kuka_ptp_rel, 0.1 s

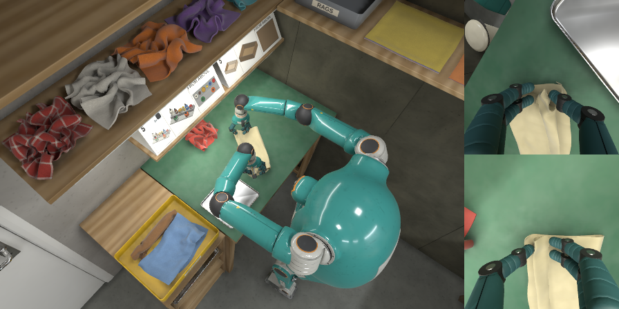R joints 78 32 -58 42 -107 84 -32, 618 -214 23, 0 1 -100, -57 -82 0, 23, tips 0 -21 146, 12 20 147, -12 20 147. L joints 87 25 -84 82 -85 65 117, 411 -74 26, -16 -23 -96, 68 68 -28, 23, tips 0 20 145, 12 -19 147, -12 -20 147. Torso joints 478. Base. Camera 65 584 1422, 31 -41 -86, -79 -62 1

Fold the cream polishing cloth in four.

R: PTP_REL {A1 0.26, A2 -0.47, A3 -0.05, A4 -0.77, A5 -0.01, A6 -0.08, A7 -0.23}
R: GRIP(22.1)
L: PTP_REL {A1 0.22, A2 0.11, A3 -0.23, A4 0.18, A5 -0.32, A6 0.09, A7 0.27}
L: GRIP(22.8)
